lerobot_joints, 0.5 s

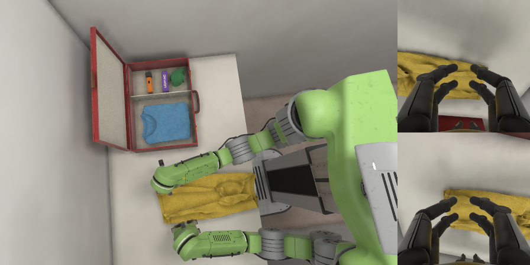R joints -11 -3 61 54 131 136 -48, 540 -98 122, 7 5 -100, -99 -14 -8, 22, tips 19 -19 146, 18 19 146, -18 19 146, -18 -19 147. L joints -12 -16 71 57 131 136 -30, 499 97 120, 7 -6 -100, 99 14 6, 22, tips 19 19 147, 18 -19 147, -18 -19 147, -18 19 147. Torso joints 751. Base. Camera 403 -78 1257, -3 -19 -98, -98 19 -1
{"right_j1.pos": -11.0, "right_j2.pos": -3.3, "right_j3.pos": 61.0, "right_j4.pos": 54.1, "right_j5.pos": 130.8, "right_j6.pos": 136.4, "right_j7.pos": -47.8, "right_grip.pos": 18, "right_thumb_x.pos": 18.6, "right_thumb_y.pos": -19.2, "right_thumb_z.pos": 146.4, "right_index_x.pos": 18.4, "right_index_y.pos": 19.1, "right_index_z.pos": 146.5, "right_middle_x.pos": -18.4, "right_middle_y.pos": 18.6, "right_middle_z.pos": 146.4, "right_ring_x.pos": -18.4, "right_ring_y.pos": -18.6, "right_ring_z.pos": 146.6, "left_j1.pos": -12.4, "left_j2.pos": -15.8, "left_j3.pos": 70.6, "left_j4.pos": 56.9, "left_j5.pos": 131.1, "left_j6.pos": 136.2, "left_j7.pos": -30.0, "left_grip.pos": 18, "left_thumb_x.pos": 18.6, "left_thumb_y.pos": 19.3, "left_thumb_z.pos": 146.9, "left_index_x.pos": 18.4, "left_index_y.pos": -18.9, "left_index_z.pos": 146.6, "left_middle_x.pos": -18.4, "left_middle_y.pos": -19.1, "left_middle_z.pos": 146.6, "left_ring_x.pos": -18.4, "left_ring_y.pos": 18.9, "left_ring_z.pos": 146.8, "t1.pos": 750.8, "forward.pos": 0.0, "left.pos": 0.0, "turn_left.pos": 0.0}

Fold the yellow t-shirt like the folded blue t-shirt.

{"right_j1.pos": -10.7, "right_j2.pos": -3.9, "right_j3.pos": 61.4, "right_j4.pos": 54.4, "right_j5.pos": 130.8, "right_j6.pos": 136.6, "right_j7.pos": -48.0, "right_grip.pos": 18, "right_thumb_x.pos": 19.0, "right_thumb_y.pos": -19.0, "right_thumb_z.pos": 146.9, "right_index_x.pos": 18.4, "right_index_y.pos": 19.6, "right_index_z.pos": 146.2, "right_middle_x.pos": -18.4, "right_middle_y.pos": 18.8, "right_middle_z.pos": 146.5, "right_ring_x.pos": -18.4, "right_ring_y.pos": -18.8, "right_ring_z.pos": 146.7, "left_j1.pos": -12.8, "left_j2.pos": -16.1, "left_j3.pos": 70.8, "left_j4.pos": 57.2, "left_j5.pos": 130.8, "left_j6.pos": 136.4, "left_j7.pos": -29.8, "left_grip.pos": 17, "left_thumb_x.pos": 18.6, "left_thumb_y.pos": 19.1, "left_thumb_z.pos": 147.3, "left_index_x.pos": 18.4, "left_index_y.pos": -19.0, "left_index_z.pos": 146.5, "left_middle_x.pos": -18.4, "left_middle_y.pos": -19.2, "left_middle_z.pos": 146.5, "left_ring_x.pos": -18.4, "left_ring_y.pos": 19.9, "left_ring_z.pos": 147.0, "t1.pos": 750.8, "forward.pos": 8.4, "left.pos": 28.8, "turn_left.pos": -4.6}
